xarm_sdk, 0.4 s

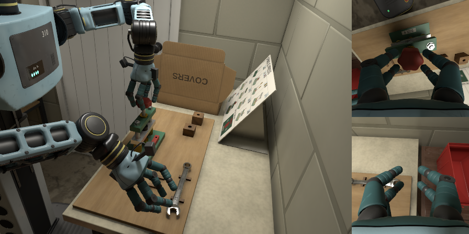R 533 -288 993, 76 -9 -65, -11 -99 0, 29, tips 19 -22 131, 19 23 131, -19 23 131, -19 -23 131. L 419 44 1052, 0 -1 -100, 42 91 0, 46, tips 18 31 131, 19 -31 131, -19 -31 131, -19 31 131. Base. Camera 563 -669 1443, -4 85 -52, 99 9 7
right.set_servo_cartesian([533.2, -287.6, 992.6, 179.8, -49.7, -6.2])
right.set_gripper_position(220)
right.move_thumb(18.8, -22.5, 130.8)
right.move_index(18.6, 22.6, 131.2)
right.move_middle(-18.6, 22.7, 130.6)
right.move_ring(-18.6, -22.5, 131.0)
left.set_servo_cartesian([418.8, 43.9, 1052.3, -179.8, 0.4, 155.0])
left.set_gripper_position(346)
left.move_thumb(18.4, 30.9, 130.5)
left.move_index(18.6, -30.8, 130.8)
left.move_middle(-18.6, -31.3, 130.7)
left.move_ring(-18.6, 30.8, 130.8)
base.move(0.0, 0.0, 0.0)

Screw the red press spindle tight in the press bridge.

right.set_servo_cartesian([533.1, -287.4, 992.6, 179.8, -49.7, -6.2])
right.set_gripper_position(221)
right.move_index(18.6, 22.8, 131.2)
right.move_middle(-18.6, 22.2, 130.6)
right.move_ring(-18.6, -22.9, 131.0)
left.set_servo_cartesian([418.7, 44.2, 1051.5, -179.8, 0.2, 151.1])
left.set_gripper_position(142)
left.move_thumb(18.4, 24.6, 130.7)
left.move_index(18.6, -22.3, 129.9)
left.move_middle(-18.6, -22.4, 129.8)
left.move_ring(-18.6, 22.3, 129.9)
